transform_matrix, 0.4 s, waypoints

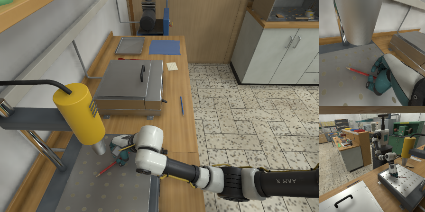R 626 -349 105, 32 28 -91, 67 -74 1, 5, tips 18 31 106, 18 57 107, 7 45 64, -10 42 57, -22 42 52. Camera 432 -49 718, 5 -69 -72, -100 -5 -2
matrix: 0.668 0.673 0.318 0.626 0.613 -0.740 0.279 -0.349 0.423 0.008 -0.906 0.105; gripper: 0.005; thumb: 0.018 0.031 0.106; index: 0.018 0.057 0.107; middle: 0.007 0.045 0.064; ring: -0.010 0.042 0.057; little: -0.022 0.042 0.052

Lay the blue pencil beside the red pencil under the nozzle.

matrix: 0.798 0.391 0.459 0.590 0.421 -0.906 0.040 -0.408 0.431 0.161 -0.888 0.134; gripper: 0.013; thumb: 0.018 0.027 0.106; index: 0.017 0.067 0.108; middle: 0.006 0.043 0.074; ring: -0.010 0.040 0.065; little: -0.021 0.040 0.058
